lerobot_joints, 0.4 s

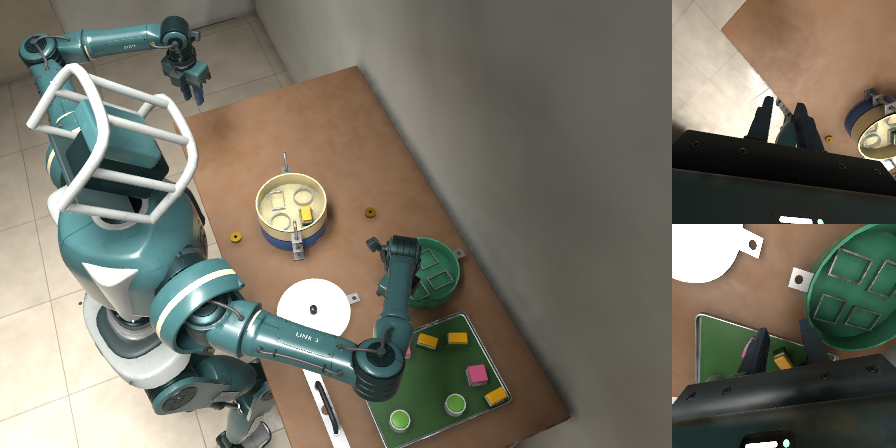R joints 90 61 -107 102 -94 73 -65, 444 -312 100, 0 0 -100, 96 29 0, 39. L joints 123 84 -118 116 -85 92 -125, 364 398 226, 0 -1 -100, 41 -91 1, 28. Torso joints 407. Base. Camera -53 -742 1435, 32 42 -85, 78 -62 -1
{"right_j1.pos": 90.1, "right_j2.pos": 60.9, "right_j3.pos": -107.4, "right_j4.pos": 102.5, "right_j5.pos": -93.7, "right_j6.pos": 72.8, "right_j7.pos": -64.7, "right_grip.pos": 35, "left_j1.pos": 122.6, "left_j2.pos": 84.1, "left_j3.pos": -118.4, "left_j4.pos": 115.6, "left_j5.pos": -85.0, "left_j6.pos": 92.1, "left_j7.pos": -125.2, "left_grip.pos": 25, "t1.pos": 407.3, "forward.pos": 0.0, "left.pos": 0.0, "turn_left.pos": 0.0}

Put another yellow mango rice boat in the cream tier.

{"right_j1.pos": 87.2, "right_j2.pos": 67.9, "right_j3.pos": -107.0, "right_j4.pos": 93.1, "right_j5.pos": -92.5, "right_j6.pos": 70.2, "right_j7.pos": -94.4, "right_grip.pos": 35, "left_j1.pos": 122.6, "left_j2.pos": 84.0, "left_j3.pos": -118.4, "left_j4.pos": 115.6, "left_j5.pos": -85.0, "left_j6.pos": 92.1, "left_j7.pos": -125.2, "left_grip.pos": 25, "t1.pos": 407.4, "forward.pos": 0.0, "left.pos": 0.0, "turn_left.pos": 0.0}
